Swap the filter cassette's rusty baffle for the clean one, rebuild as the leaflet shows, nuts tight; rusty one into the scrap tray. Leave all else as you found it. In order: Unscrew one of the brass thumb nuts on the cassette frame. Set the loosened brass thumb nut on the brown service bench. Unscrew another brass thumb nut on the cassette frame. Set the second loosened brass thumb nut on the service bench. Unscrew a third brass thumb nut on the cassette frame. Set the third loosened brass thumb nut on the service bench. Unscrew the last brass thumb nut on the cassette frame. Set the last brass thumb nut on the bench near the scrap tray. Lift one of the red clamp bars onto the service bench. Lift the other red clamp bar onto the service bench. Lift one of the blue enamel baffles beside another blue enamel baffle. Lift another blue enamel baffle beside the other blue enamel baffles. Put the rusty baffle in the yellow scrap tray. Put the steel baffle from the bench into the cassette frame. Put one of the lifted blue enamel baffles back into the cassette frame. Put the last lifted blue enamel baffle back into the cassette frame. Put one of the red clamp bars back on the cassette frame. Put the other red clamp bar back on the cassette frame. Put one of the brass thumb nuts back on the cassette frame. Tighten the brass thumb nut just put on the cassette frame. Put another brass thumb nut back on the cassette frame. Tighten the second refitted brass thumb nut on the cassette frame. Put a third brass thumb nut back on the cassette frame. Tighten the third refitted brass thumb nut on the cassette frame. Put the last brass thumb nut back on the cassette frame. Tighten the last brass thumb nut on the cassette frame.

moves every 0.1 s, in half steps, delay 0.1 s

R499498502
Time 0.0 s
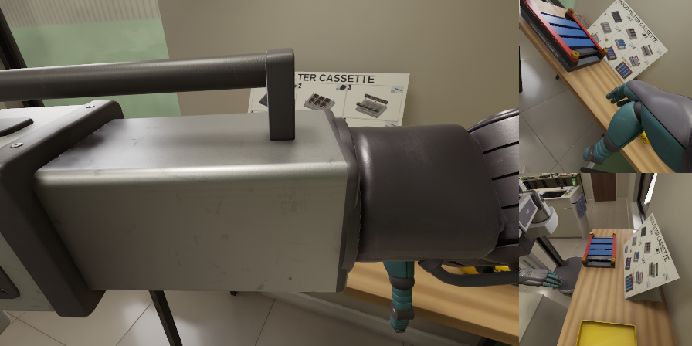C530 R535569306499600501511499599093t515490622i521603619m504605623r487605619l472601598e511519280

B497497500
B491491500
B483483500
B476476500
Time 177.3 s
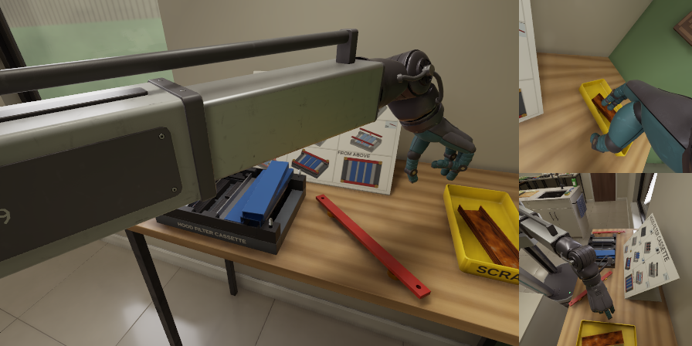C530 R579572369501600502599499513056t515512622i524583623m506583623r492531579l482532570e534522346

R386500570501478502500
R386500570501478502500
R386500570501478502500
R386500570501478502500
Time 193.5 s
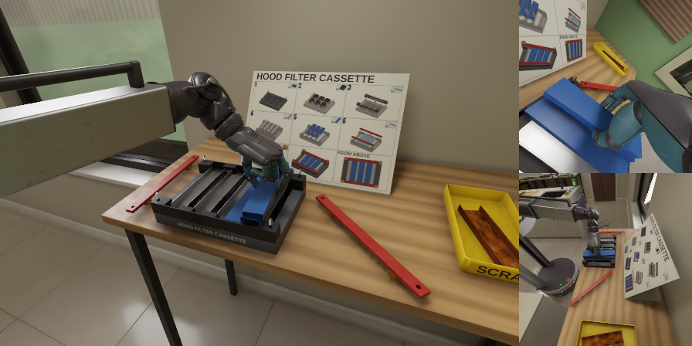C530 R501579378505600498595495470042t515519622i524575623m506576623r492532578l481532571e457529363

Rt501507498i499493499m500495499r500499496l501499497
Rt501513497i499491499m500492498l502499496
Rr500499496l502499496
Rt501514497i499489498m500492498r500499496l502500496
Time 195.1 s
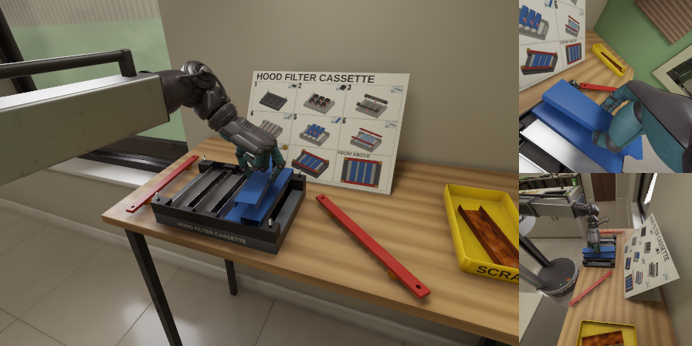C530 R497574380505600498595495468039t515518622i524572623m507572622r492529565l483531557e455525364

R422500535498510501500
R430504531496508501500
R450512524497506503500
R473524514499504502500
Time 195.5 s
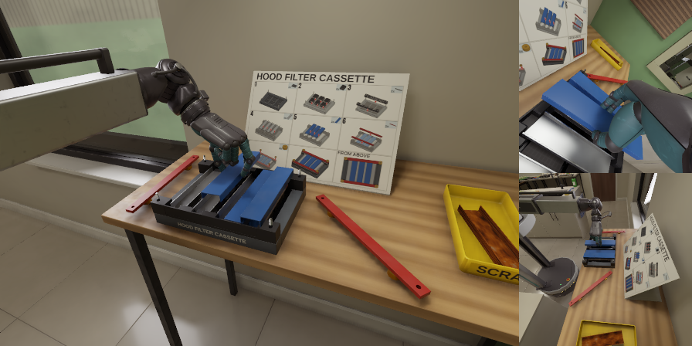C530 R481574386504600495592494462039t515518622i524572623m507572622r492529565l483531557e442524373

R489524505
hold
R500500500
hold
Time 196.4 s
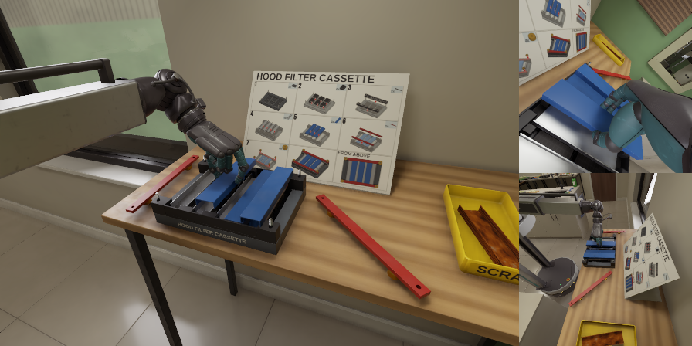C530 R479580387504600495592495461039t515518622i524572623m507572622r492529565l483531557e440529375

R501514498
R502512499498500501500
R501506504
R502502506
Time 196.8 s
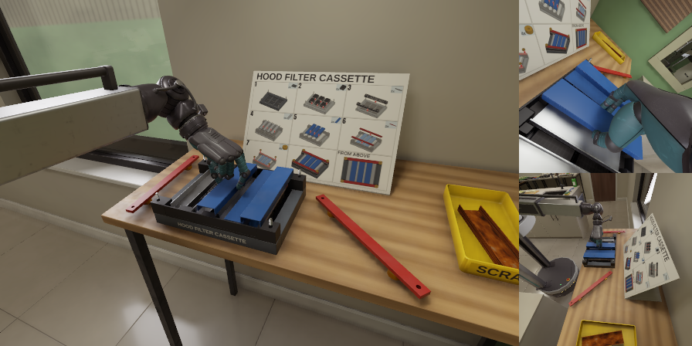C530 R480583386503600495591495460039t515518622i524572623m507572622r492529565l483531557e440532375

R502500506
R501500504502500499500
R501502502504500499500
R499506498506500498500
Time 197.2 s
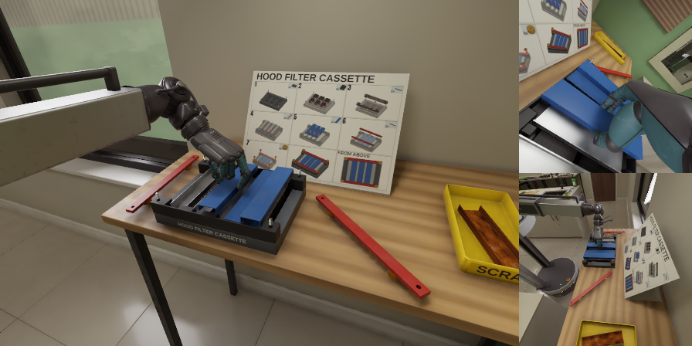C530 R480583387504600495591495460039t515518622i524572623m507572622r492529565l483531557e440532376

R499510498507500496500
R499512498t503516497m499493499r499500498
R499510498502500499500
R499506498
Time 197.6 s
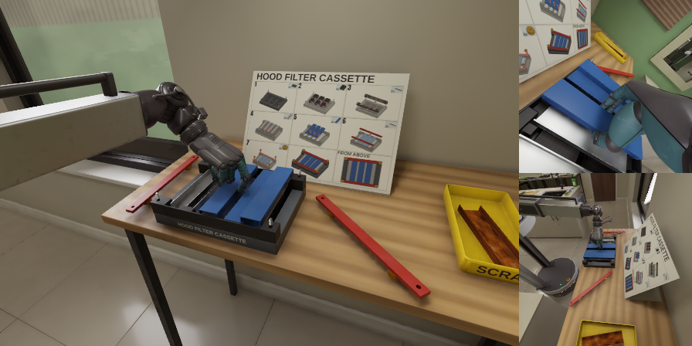C530 R480586387506600499591494460039t515518622i524572623m506572622r492529565l483531557e439534373

R500504500
R500504500
hold
hold
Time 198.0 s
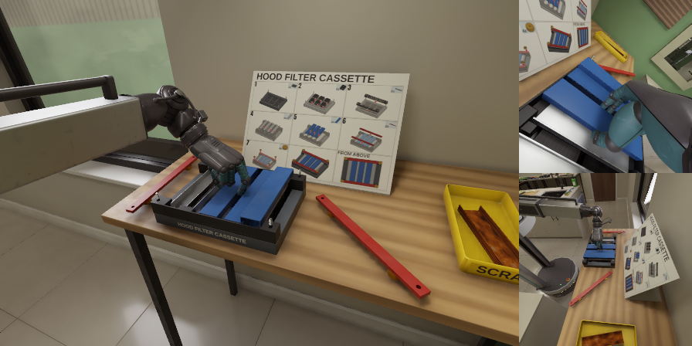C530 R480587387505600499591495460039t515518622i524572623m506572623r492528564l483531557e439536373

hold
R499500502t501508499i500495499m500497499r500500499
R497500503t500500499i500499500m500501500r500500501l501500500
R497500503t500499500i500501500r499500500l499500500
R497500503r500500499l499500500
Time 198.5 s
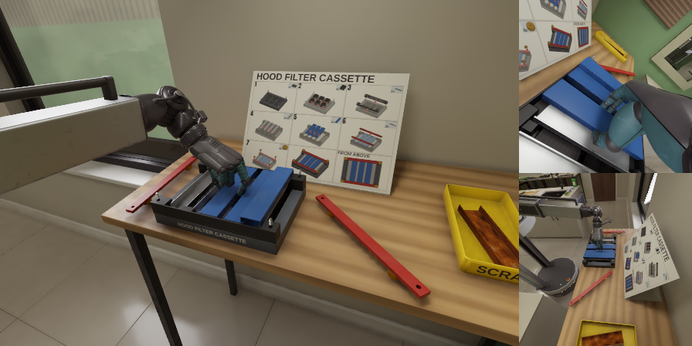C530 R480587387505600499591495460042t515517622i524573623m506573623r492528565l483531557e439536373

Rt500499500i500501500m500501500r500500499l501500500
Rt500499500l501500500
Rt500495500i500504500m500504500r500500501l501500501
Rt500497500i500507499m500506499r500501505l500499505
Rt500499500r500501506l500500509
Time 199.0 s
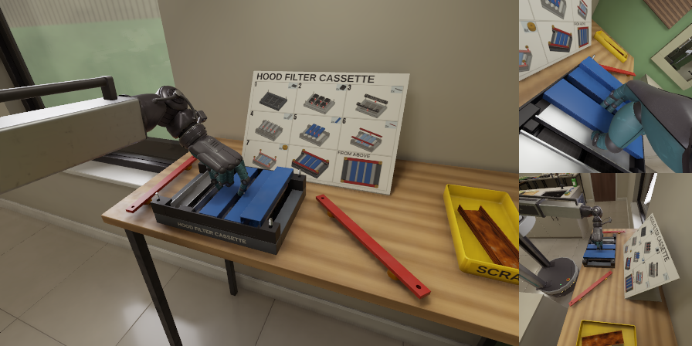C530 R479587387505600499591495460046t515515622i524576623m506576623r492528565l483531556e439536373

R500496500t500502500i500503500m500503500l500500508
R500484500i500500501r500501503l500502508
R502468499r499501503
R504456499i500499500m500499500r499501503l500502505
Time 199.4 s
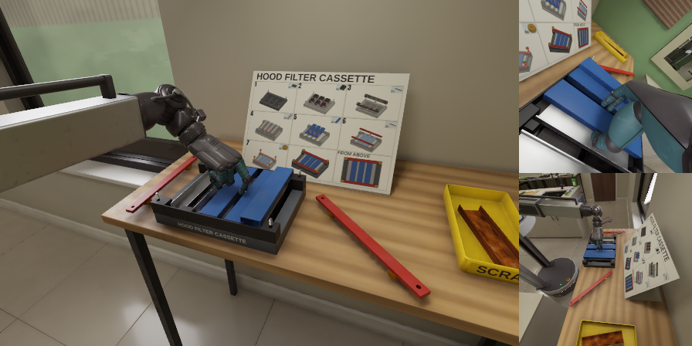C530 R479586387505600499591495460052t515515622i524581623m506581623r492530572l482530565e439534373

R515452494t500497500i500502499m500502500r499501503l500501502
R536458486498498501500r500501503l500501502
R560472476l501501502
R580488466498498501500i500501500r500500502
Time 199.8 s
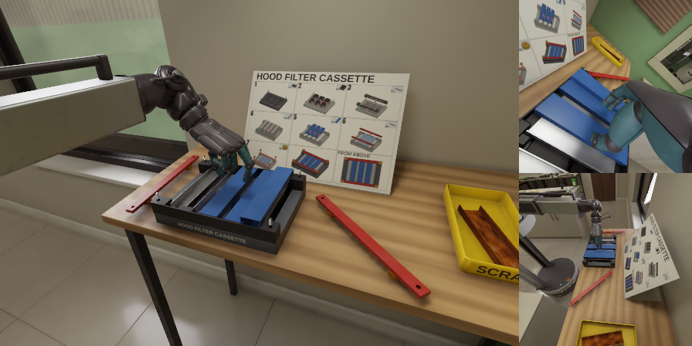C530 R482577386505600499591495460053t515514622i524581623m506581623r491531576l481532569e442526372

R583498463
R565500472
R541500483
R517500493
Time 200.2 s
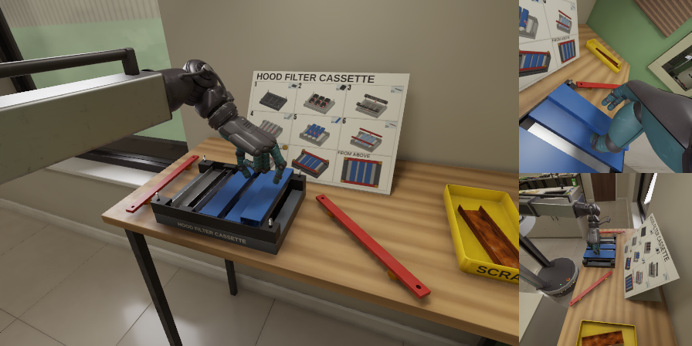C530 R498574379504600498592495461056t515512622i524583623m506583623r491531578l482533570e456524366

hold
hold
R501510502
R501522502
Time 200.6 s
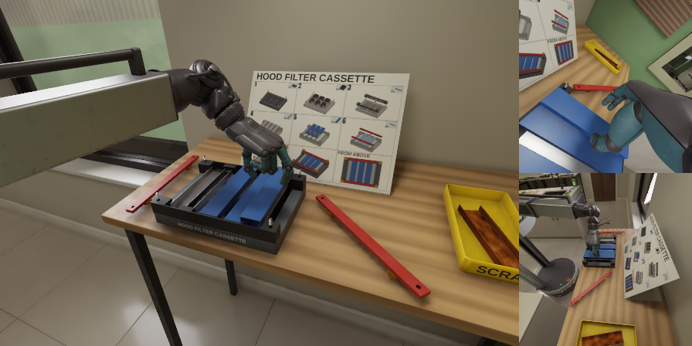C530 R502574377505600498592495461056t515512622i524583623m506583623r491531578l482533570e458525365

R502530501
R502530501500502500500t500501500i500496500m500498500
R501526502t500504500i500493500m500495500
R499520502t500508500m500491500
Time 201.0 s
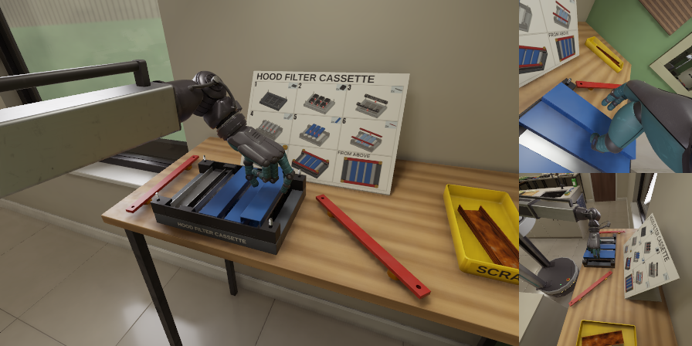C530 R502580377505600498592495461055t515512622i524582623m506583623r491531578l482533570e459530365

R498512501t500510500i500494500m500495500
Ri500495500m500495500
Rt500498500i500499500m500499500r500500499
Rt501503499i499496500m500495499r500499496l501499498
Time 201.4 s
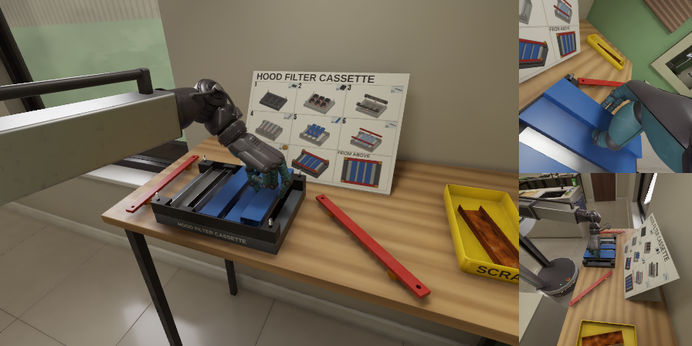C530 R502583377505600498592495460042t515519622i524575623m506576623r491531578l482533570e459532366

R501500502t501510498i499494500m500493498l501499496
Rt501512497r500499496l502499496
R501496502t501515497i499491499m500491498r500499496l502499496
R500482500t501515497i499490499m500490498r500499496l502500496
R496468501r500499496l501499496
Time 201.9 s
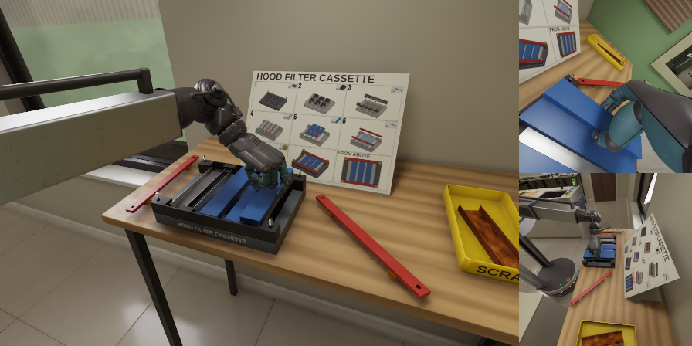C530 R502583377505600498592495460040t515519622i523574623m506574623r491530574l483531565e459532366

R481458507t501516497r500499496l501499496
R461456517i500492499r500499496l500499496
R435470528
R413490538498500501500r500499496
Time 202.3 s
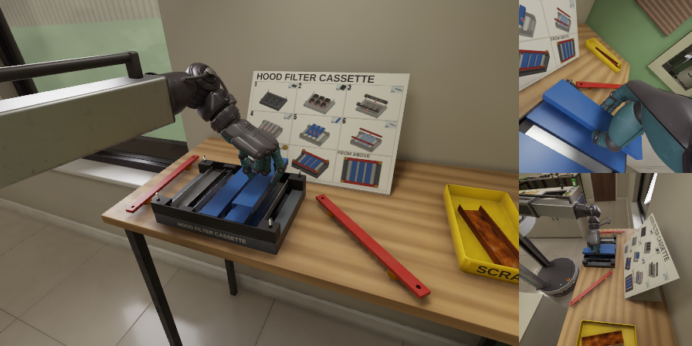C530 R498575379505600498592495460039t515518622i524573623m507573623r492529570l484530560e455525367

R396498544t501516496m499492498r500500496l500501499
R389500548
R403504540r500500496l500501499
R429508529
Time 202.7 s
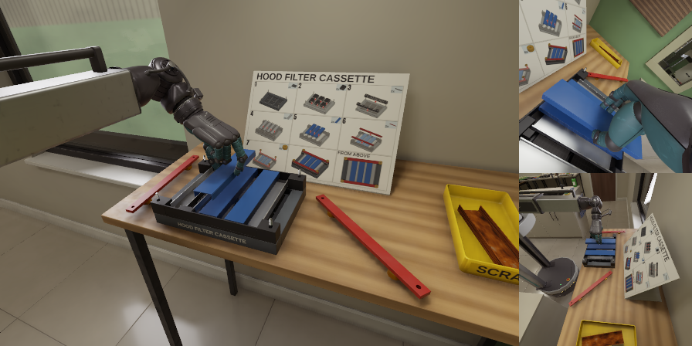C530 R476573389505600498592494460039t515518622i524573623m506573623r492529567l483531558e436524375

R460520519
R482528509
R493518504
hold
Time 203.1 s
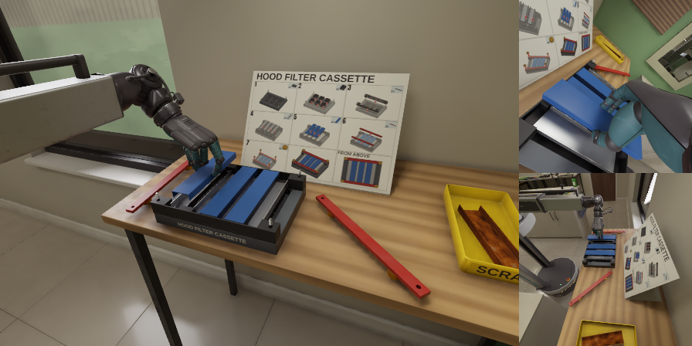C530 R465578393505600497592494460039t515518622i524573623m506573623r492528565l483531557e427527379

hold
hold
hold
R503512497496498501500
R507522494495498503500
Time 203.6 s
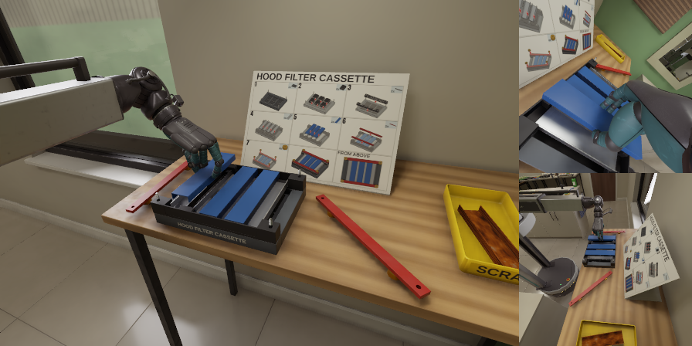C530 R465578393505600497592495460039t515518622i524573623m506573623r492528565l483531557e427528379

R505520497497500503500
R502514499
R501508502
R501502504
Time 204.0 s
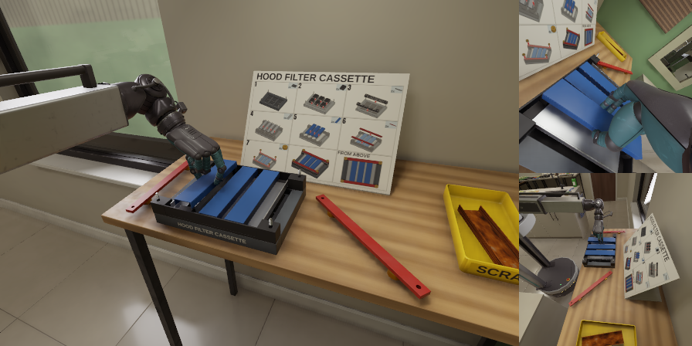C530 R466582392503600495592495461039t515518622i524573623m506573623r492528565l483531557e428531379

R502500506
hold
R501502502503500497500
R500506500505500497500
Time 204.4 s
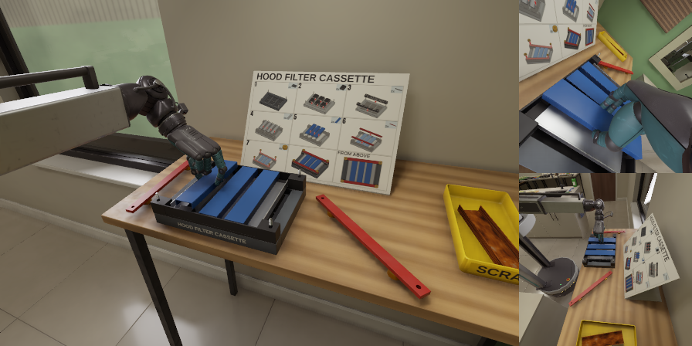C530 R466583393503600495592495461039t515518622i524573623m506573623r492528565l483531557e428532380

R499510498506500498500
R499512496506500498500
R499510498
R500506500
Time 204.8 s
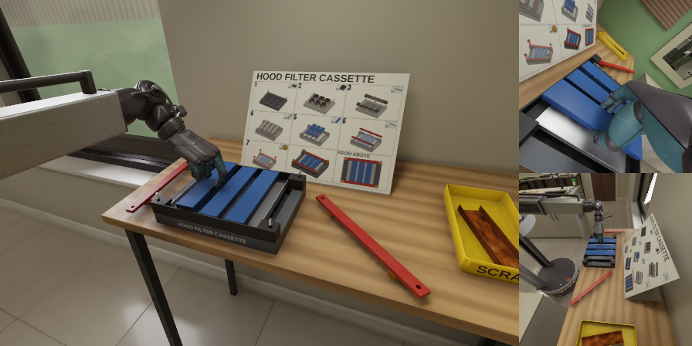C530 R466585393505600499592495461039t515518622i524573623m506573623r492528565l483531557e427534378

R500506500
hold
R500502500
hold
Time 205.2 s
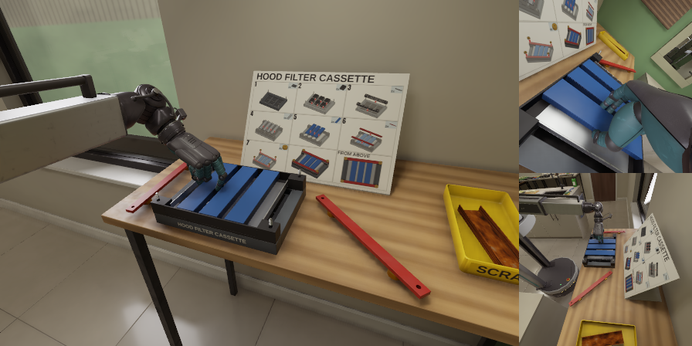C530 R466587393505600499592495461039t515518622i524573623m506573623r492528565l483531557e427535378

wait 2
R498500501t501508498i499496499m500496499
R497500503t500501500i500501500m500501500r500500501
R497500503t500499500r499500500
R497500503r500500499
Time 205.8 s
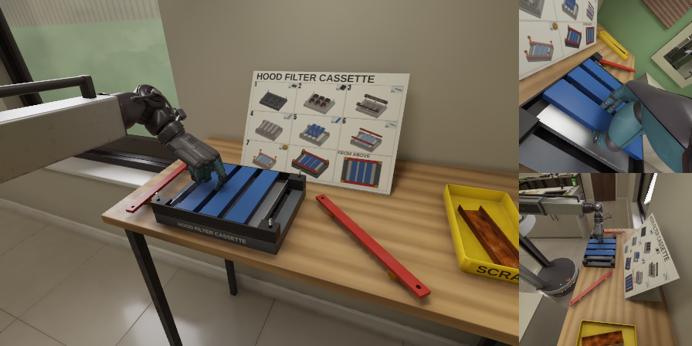C530 R466587393505600499592495461041t515518622i524574623m506574623r492528565l483531557e427536378

Rt500499500i501500500m500501500r500500499
Rt500498500i500501500
Rt500495500i500504500m500504500r500500501
Rt500496500i499507499m500505499r500500504l500500502
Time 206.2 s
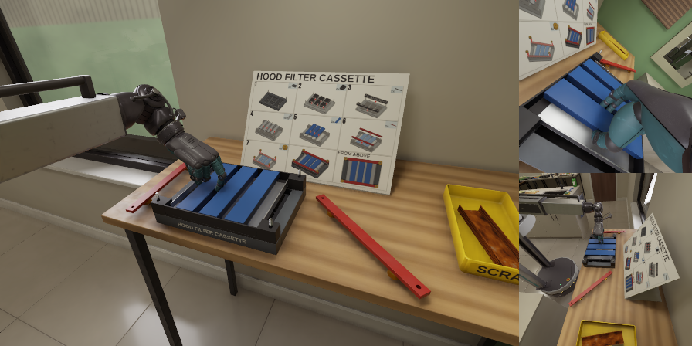C530 R465587393505600499592495461044t515517622i525576623m506576623r492528565l483531557e427536378

Rt500499500i499505499r500502509l500500509
R502498499i499502500l500499508
R502488499i500499500r499502508l500501509
R500476500t500501500m500500501r499501503l499501506
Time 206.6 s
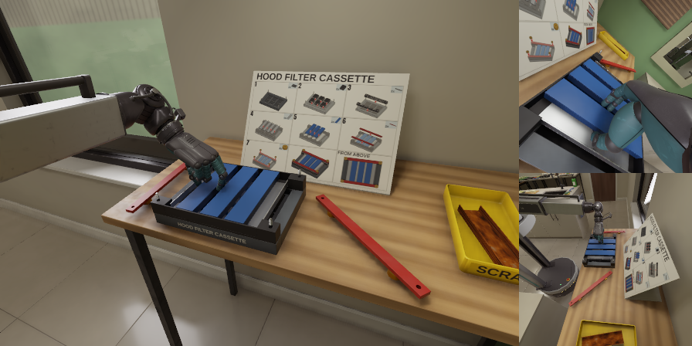C530 R465586393505600499592495461052t515514622i523581623m506581622r492530574l483530564e426535378

R499464502r499501503
R495456505501498502500t500501500i500498500m500499500l500501503
R481456513501498504500t500504500i500495500m500496500
R464466526501500504500i500494500m500494500l500501502
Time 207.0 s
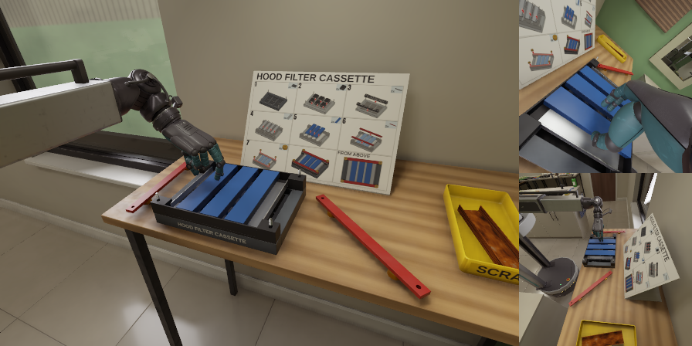C530 R464578394504600500592496461050t515515622i524579623m506580623r491531578l482532569e426529378

R443480542501500504500i500495500
R425494553502498506500t500502500m500496500
R409500563502498506500
R402502566502498508500t500502500
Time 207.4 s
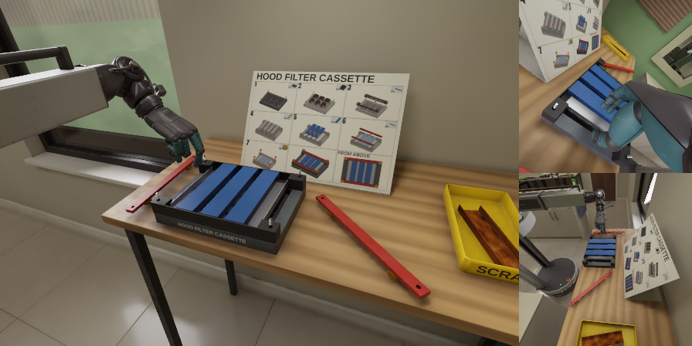C530 R450574404501600501593499462040t515519622i524574623m506574623r491531578l482532570e417524385

R415506560502498508500t500501500m500498500
R432514547502498506500t500506499i500497500m500496499r500500498l501500499
R451536534502498506500t500502500i500499500m501500500r500500499l500500501
R472554520502498506500m500501500
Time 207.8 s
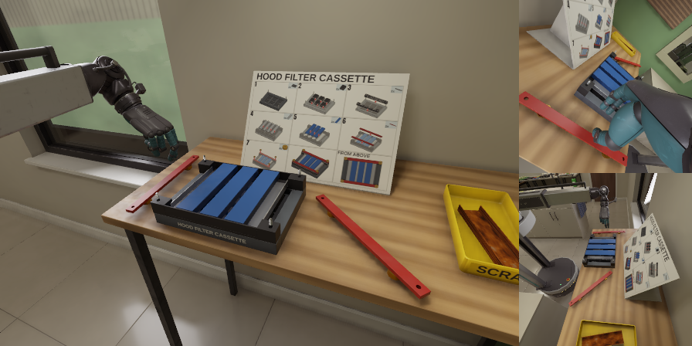C530 R432577416497600502593504463035t515522622i524572623m506571623r491531578l482532570e403524397

R488554509502498506500i500501500
R499540502i500501500
R502522499
hold
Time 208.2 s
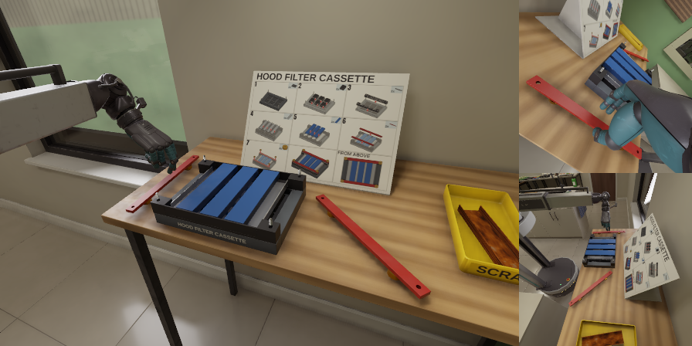C530 R429587418494600502593507464036t515522622i524573623m506573623r491531578l481532570e401533399

hold
hold
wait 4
R502510499
R502522499
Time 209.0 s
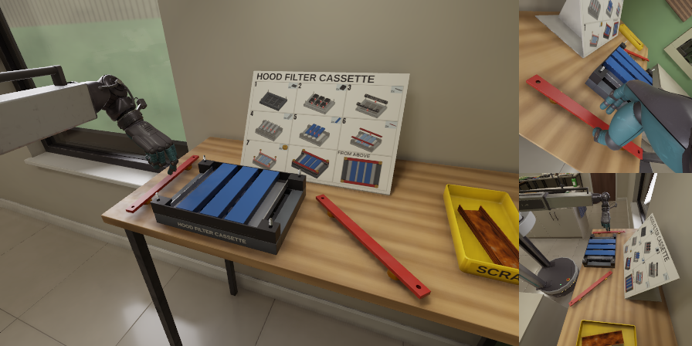C530 R429588418494600503593507464036t515522622i524573623m506573623r491531578l481532570e401533399

R502530499
R502530499500498500500t500502500i500499500m500498500
R502526499t500505500i500496500m500495500
R500520500t500509500i500492500m500492500
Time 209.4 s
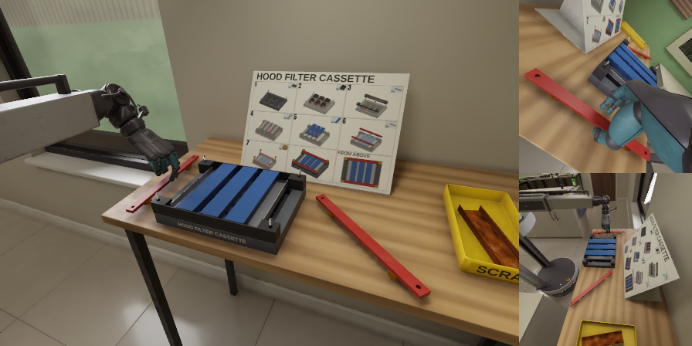C530 R430593418494600503593507464036t515522622i524573623m506573623r491531578l481532570e401538399

R500510500t500510500i500490500m500495500
Rt500504500i500495500m500495500
Rt500504500i500495500m500495500
Rt500503498i500498499m500498499l501500500
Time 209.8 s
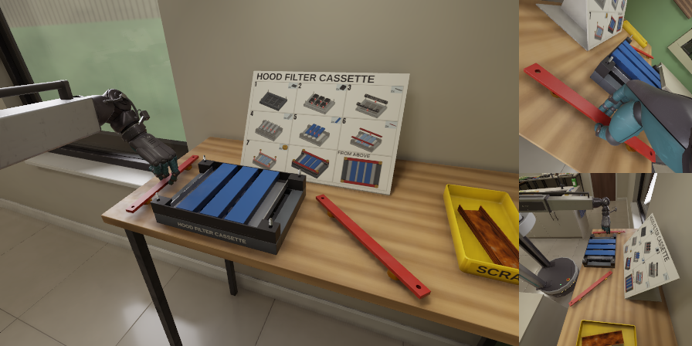C530 R430596418494600503593507465020t515530622i524565623m506566623r491531578l481532570e401541399

Rt501509497i499496499m500497498r501499496l501500497
Rt501512496i499496499m500497498l502499496
Rt501511497r500499496
Ri499494499m500495499r500499496l502500496
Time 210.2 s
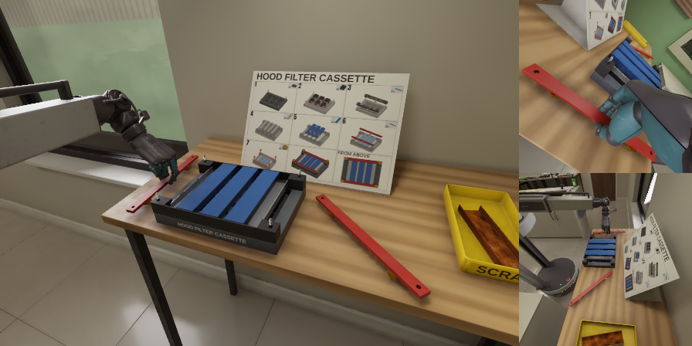C530 R430596418494600503593507465019t515531622i524564623m506565623r492531576l482532568e401541399

Rr500499496l502500496
R500488500m500494498r500499496
R500470500r500499496l501499496
R502444499
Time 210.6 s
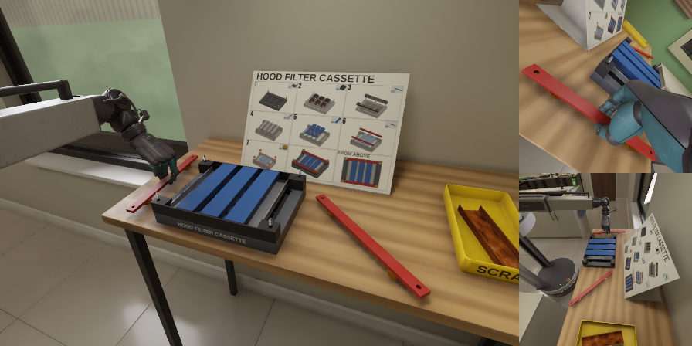C530 R429595418494600503593507465018t515531622i523564623m506564623r492530572l484531563e401540399

R502420501r500499496l500500497
R508416500500496500500r500499496l500500498
R518426497498488501500
R540448495500472500500r500500496l500500498
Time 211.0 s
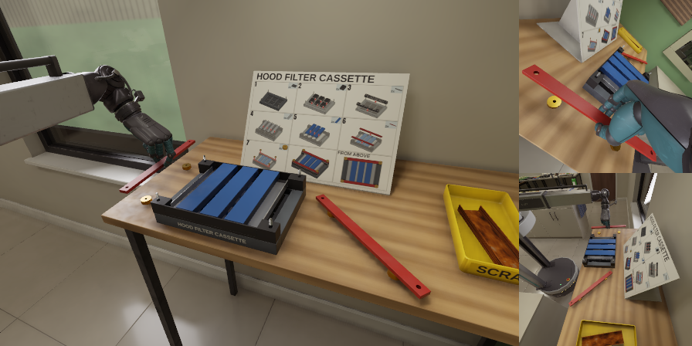C530 R430580418494600503594507466018t515531622i523564623m507564623r492529568l483530559e401527398

R562468494500454500500
R589484491500436500500
R607496490500422500500
R619500489500414500500r500501497
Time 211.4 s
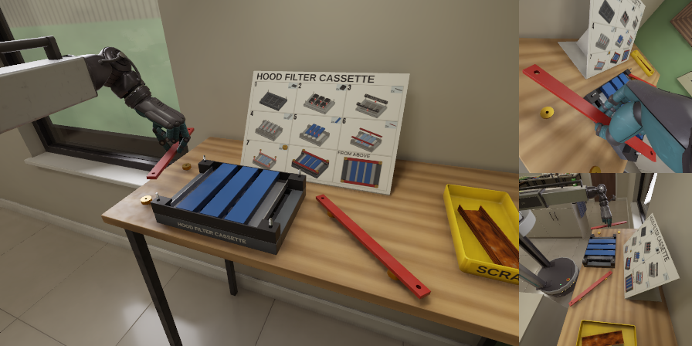C530 R443572416493600500600507499018t515531622i523564623m507564623r492528565l483530557e413519389

R627500487500408500500
R629500486502408499500
R624500485502410499500
R607500488502424499500
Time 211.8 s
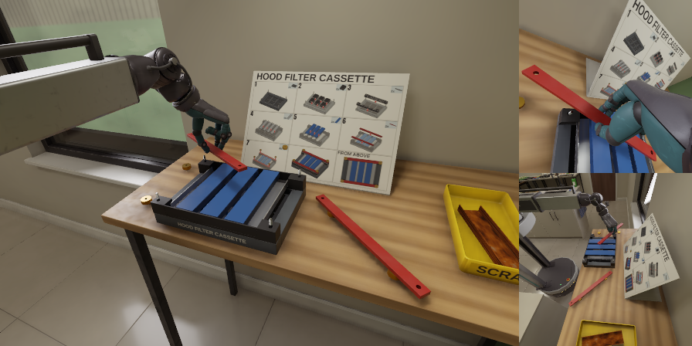C530 R466572414493600495583509556018t515531622i523564623m507564623r492529564l483531556e443519374

R583502492502442499500
R550508495502464499500
R524512498502482499500
R510510499
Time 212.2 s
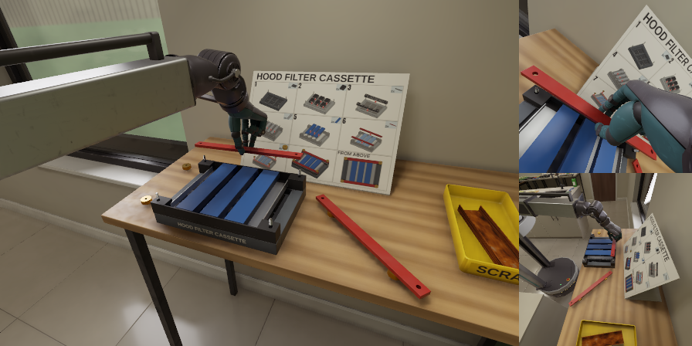C530 R487572411496600493544508590018t515531622i523563623m507564623r492529564l483531556e467520368

hold
hold
R498498501t502511496i500495499
hold
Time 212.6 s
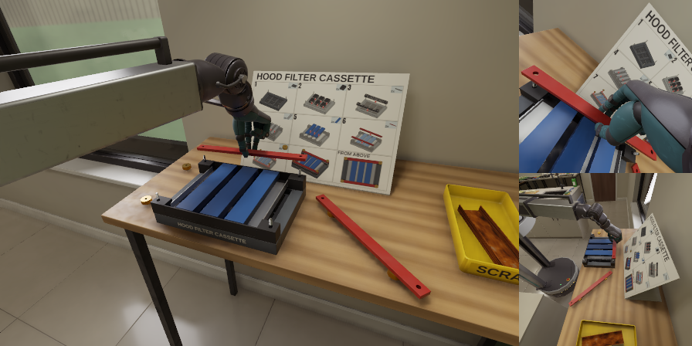C530 R490574411497600493539507592018t515531622i523563623m507564623r492529564l483531556e469521367

hold
R498498501
R496498501
hold
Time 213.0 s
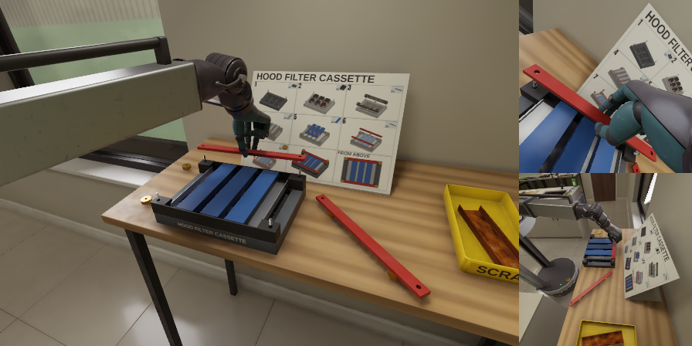C530 R489574411497600494540507592018t516531622i524564623m507564623r492529564l483531556e469521367

hold
hold
R499506498502498499500
R498512494504498501500
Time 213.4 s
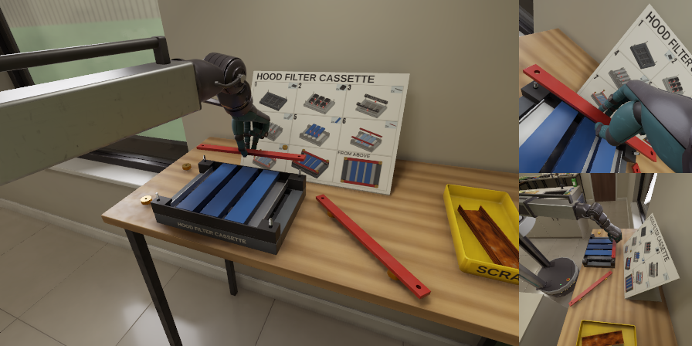C530 R489574411497600494539507592018t516531622i524564623m507564623r492529564l483530556e468521367

R499516496504498499500
R500516500
R500514500
R500510500
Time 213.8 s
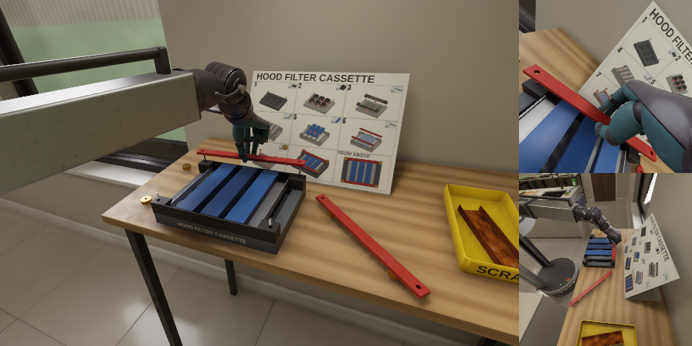C530 R489578410498600496538505592018t516531622i524564623m507564623r492529564l483531556e468525365

R500508500
R500508500
R500506500
R500504500501500502500
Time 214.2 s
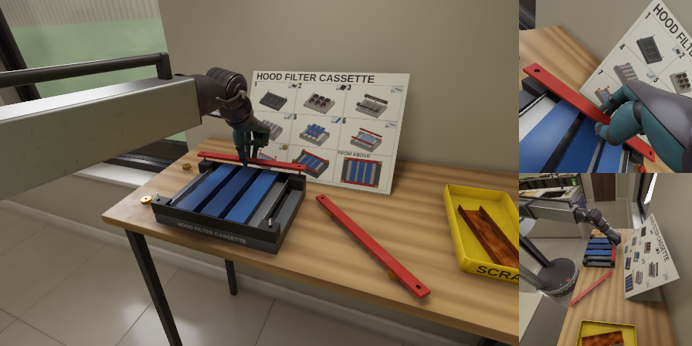C530 R489580410497600496538505592018t516531622i524564623m507564623r492529564l483531556e468527365

R500504500501500504500
R500504500501500504500
hold
hold
